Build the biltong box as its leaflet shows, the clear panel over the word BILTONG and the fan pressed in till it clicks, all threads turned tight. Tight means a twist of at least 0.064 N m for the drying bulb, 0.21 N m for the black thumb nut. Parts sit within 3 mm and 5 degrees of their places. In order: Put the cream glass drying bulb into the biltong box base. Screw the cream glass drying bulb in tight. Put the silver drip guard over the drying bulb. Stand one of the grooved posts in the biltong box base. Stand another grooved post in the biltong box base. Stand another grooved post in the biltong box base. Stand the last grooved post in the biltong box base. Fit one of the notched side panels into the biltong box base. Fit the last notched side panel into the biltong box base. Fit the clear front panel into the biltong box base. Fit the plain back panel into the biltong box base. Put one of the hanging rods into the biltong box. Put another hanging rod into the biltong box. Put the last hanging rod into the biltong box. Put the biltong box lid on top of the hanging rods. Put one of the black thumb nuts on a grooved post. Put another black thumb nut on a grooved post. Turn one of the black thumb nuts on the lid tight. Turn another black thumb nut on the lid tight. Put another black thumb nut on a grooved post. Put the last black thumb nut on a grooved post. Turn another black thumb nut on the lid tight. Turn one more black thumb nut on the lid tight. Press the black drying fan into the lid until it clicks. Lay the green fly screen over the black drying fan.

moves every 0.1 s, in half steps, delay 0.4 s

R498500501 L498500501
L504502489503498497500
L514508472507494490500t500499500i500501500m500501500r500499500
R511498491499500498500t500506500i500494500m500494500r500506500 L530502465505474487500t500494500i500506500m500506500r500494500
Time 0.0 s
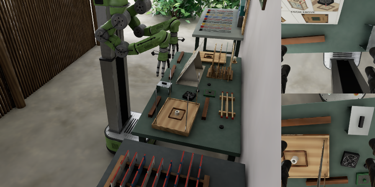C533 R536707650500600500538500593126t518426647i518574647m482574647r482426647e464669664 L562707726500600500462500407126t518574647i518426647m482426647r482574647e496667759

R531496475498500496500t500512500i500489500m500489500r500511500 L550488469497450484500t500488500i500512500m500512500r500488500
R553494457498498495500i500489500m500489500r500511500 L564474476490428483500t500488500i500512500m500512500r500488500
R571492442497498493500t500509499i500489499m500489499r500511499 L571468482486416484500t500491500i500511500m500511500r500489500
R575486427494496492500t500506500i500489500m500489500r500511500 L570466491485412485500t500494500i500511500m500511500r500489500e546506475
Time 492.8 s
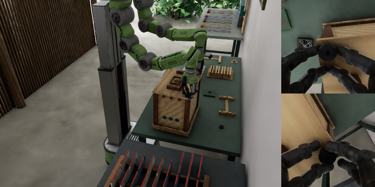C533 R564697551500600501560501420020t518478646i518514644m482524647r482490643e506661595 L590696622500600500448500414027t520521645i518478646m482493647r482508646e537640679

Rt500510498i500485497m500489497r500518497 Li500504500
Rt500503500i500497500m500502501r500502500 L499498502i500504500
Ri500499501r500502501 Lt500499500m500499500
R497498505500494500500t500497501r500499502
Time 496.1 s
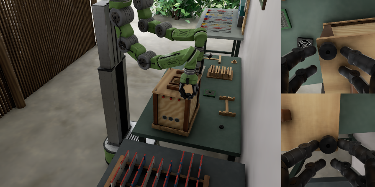C533 R562696547499600500593501463027t518479647i518522647m482510647r482489647e506659593 L590696622500600500448500414037t518526647i518473646m482474646r482526646e537640678

Rt500535481i500453470m500457463r500543464
R499496502500502498500t500538477i500450464m500454457r500546458
R495496503500518498500i500450464e498494500 Le503502497
R492496502500538500500t500537477
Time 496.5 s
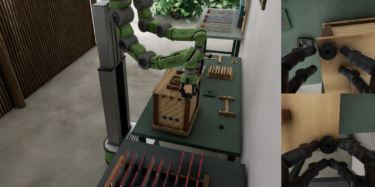C533 R562696547499600500593501463024t518480646i518521646m482505647r482493647e506659593 L590696622500600500448500414037t518526647i518473646m482474646r482526646e537640678

R491496504500548500500
R491496504498550500500
R491496506500550500500
R493496506500548500500
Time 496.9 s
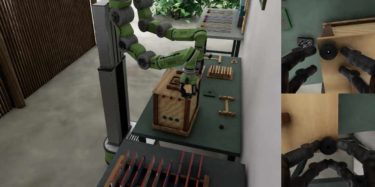C533 R562696548500600501590500456020t518483646i518519646m482504645r482495645e505659594 L590696622500600500448500414037t518526647i518473646m482474646r482526646e537640678

R495496505500532500500
hold
hold
hold
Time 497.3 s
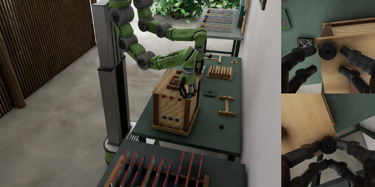C533 R561696548500600501570501428020t517483646i518519646m482504645r482495645e505660594 L590696622500600500448500414037t518526647i518473646m482474646r482526646e537641678

hold
Rt501520491i500471486m500473483r500527483
Rt500499500i500499500m500499500r500501500
Ri500501500m500501500r500499500
Rt500499500i500501500m500501500r500499500
Rt500499499i500501499m500501499r500499499
Rt500498499i500502499m500501499r500498499
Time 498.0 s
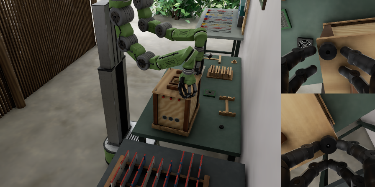C533 R560696548500600500563501422020t517483646i518519646m482504645r482495645e504660594 L590696622500600500448500414037t518526647i518473646m482474646r482526646e537641678

Rt501491500i500508500m500512500r500488500
Rt501490501i500510501m500519501r500483501
Rt502493501i500507501r500484501
Rt501499501i500501501
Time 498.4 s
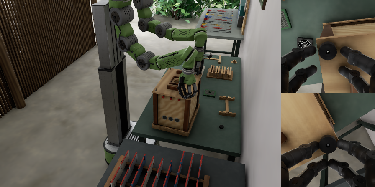C533 R560696548500600500562500422026t517479646i518521646m482507646r482492646e504660594 L590696622500600500448500414037t518526647i518473646m482474646r482526646e537641678

Rt501503500i500497500
hold
Rr500499500
hold
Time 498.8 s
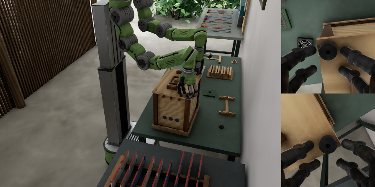C533 R560696548500600500562501422043t518470646i518530647m482523647r482477646e504660594 L590696622500600500448500414037t518526647i518473646m482474646r482526646e537641678

hold
R499482502 L499474502
R499468502 L501450506500496498500
R499452502 L518434522498478499500
R497448505 L536438545495454497500
R499452504 L557456564493430496500
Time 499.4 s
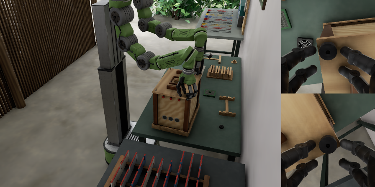C533 R560696548500600501562501422037t519473646i518527647m482526647r482474646e504660594 L590696622500600500448500414037t518526647i518473646m482474646r482526646e537641678

R499464504 L570480578493414496500
R499480504 L576492583493406496500
R500492502 L574494583493406496500
L566492587491408496500
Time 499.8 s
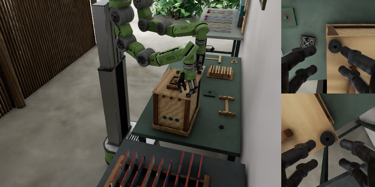C533 R560688548500600500562500422037t519473646i518527647m482526647r482474646e505653594 L593684626501600498462499407037t518526647i518473646m482474646r482526646e539637680

L560490595490408494500
R497496503 L555490598488406495500
L551488599488406495500
L547488602488408495500
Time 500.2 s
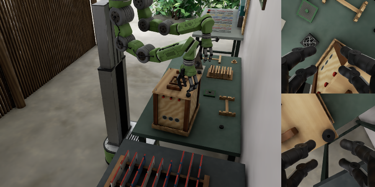C533 R560683549500600500562501422037t519473646i518527647m482526647r482474646e505648594 L609682641506600495525494403037t519526647i518473646m482474646r482526646e543640687

L546490604486408495500
L540490606486408495500
L534490605485408496500
L528488606484408494500
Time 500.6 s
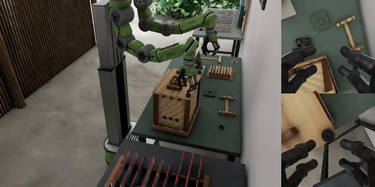C533 R560683548500600500562501422037t519473646i518527647m482526647r482474646e505648594 L621680660513599493579485440037t519526647i518473646m482474646r482526646e547644696

L524488609484408494500
L519488611484410494500
L513486612482410492500
L506486612479410491500
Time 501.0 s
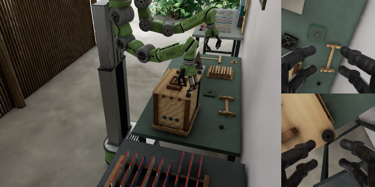C533 R560683548500600501562501422037t519473646i518527647m482526647r482474646e505648594 L630678682521598494598480503037t519526647i518473646m482474646r482526646e549648704

L502488611479410491500
L498488612479410491500
L494486611479412491500
L488484610479412489500
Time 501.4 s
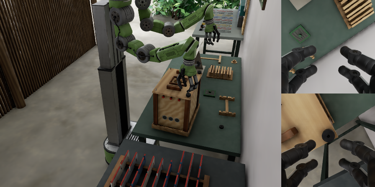C533 R560683548500600500562501422037t519473646i518527647m482526647r482474646e505648594 L635676702527596497579479557037t519526647i518473646m482474646r482526646e549651712

L481484609478412487500
L477484608478412485500
L473484607476412485500
L468484605475414483500
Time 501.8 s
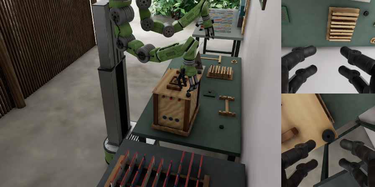C533 R560683549500600500562501422037t519473646i518527647m482526647r482474646e505648594 L636673727535594502520490597037t519526647i518473646m482474646r482526646e548655720

L461484604475414483500
L457486601477416481500
L452484600476416479500
L447484597476414477500
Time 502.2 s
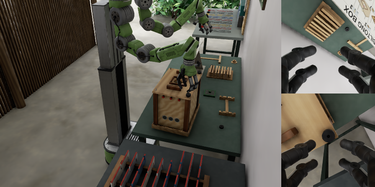C533 R560683549500600500562501422037t519473646i518527647m482526647r482474646e505648594 L632670750540591510459508591037t519526647i518473646m482474646r482526646e546658728

L445482596473414476500
L438482591475416475500
L433482588477418473500
L433482582477420473500
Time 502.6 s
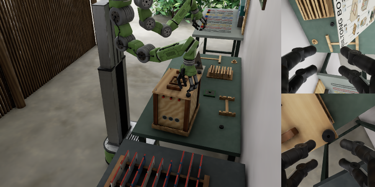C533 R560683549500600500562501422037t519473646i518527647m482526647r482474646e505648594 L624667772543588519418530549037t519526647i518473646m482474646r482526646e543660735

L436484577477424473500
L447484562482438478500
L459490545488456484500
L478494522494476493500
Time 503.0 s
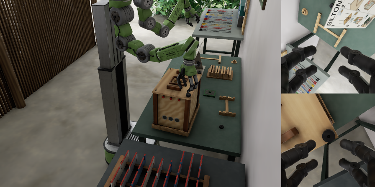C533 R560683549500600500562500422037t519473646i518527647m482526647r482474646e505648594 L612663791544585530414549488037t519526647i518473646m482474646r482526646e538663740

L491498506
hold
hold
hold
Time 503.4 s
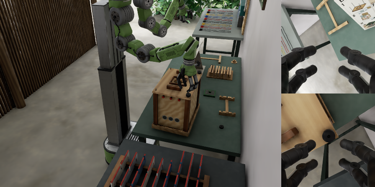C533 R560683549500600500562500422037t519473646i518527647m482526647r482474646e505648594 L601660805543582538437557447037t519526647i518473646m482474646r482526646e534664745

hold
R495500497 L495498497
hold
L497498497
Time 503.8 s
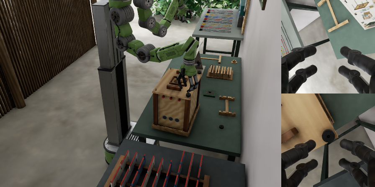C533 R561683549500600500562500422037t519473646i518527647m482526647r482474646e505648594 L600660806542582539440557444037t519526647i518473646m482474646r482526646e534664745

hold
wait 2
B505500507
B514501521
B525502538
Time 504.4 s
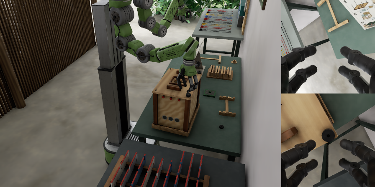C533 R560683548500600500562500422037t519473646i518527647m482526647r482474646e505648594 L600660805542582539439557444037t519526647i518473646m482474646r482526646e534664745

B534503552
L510506500500500500500 B541503563
B547504571
B549505575
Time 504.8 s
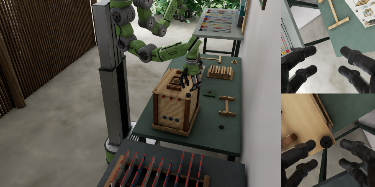C533 R567683551500600500565500424037t519473646i518527647m482526647r482474646e509648594 L597660809541582540442557442037t519526647i518473646m482474646r482526646e535664746

B547505572
L494498502 B542505566
B536504557
B528503544
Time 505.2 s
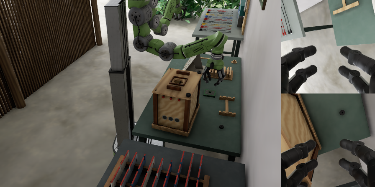C533 R607683567500600500578501437037t519473646i518527647m482526647r482474646e538648599 L589660827532582547453557432037t519526647i518473646m482474646r482526646e537664752

B518501528
B508500512
hold
hold
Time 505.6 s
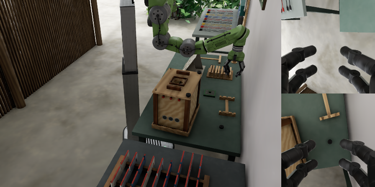C533 R641684591499600500588501452037t519473646i518527647m482526647r482474646e568648610 L577661843523582552466557425037t519526647i518473646m482474646r482526646e539664761

hold
hold
hold
R497520493500480502500t500503500i500497500m500497500r500503500
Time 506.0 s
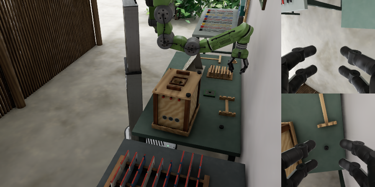C533 R646683596499600500590501455037t519473646i518527647m482526647r482474646e576648614 L573660846522582553469557424037t519526647i518473646m482474646r482526646e539664763

R487540481500456502500t500504499i500494499m500493498r500505499e486506497 Le500502500
R478562469499430504500t500514496i500479493m500478493r500521494e480512496
R475572462499416504500t500502500i500497499m500496499r500503500e478518496
R471584460499406504500t500510497i500485495m500486495r500514495e479526494
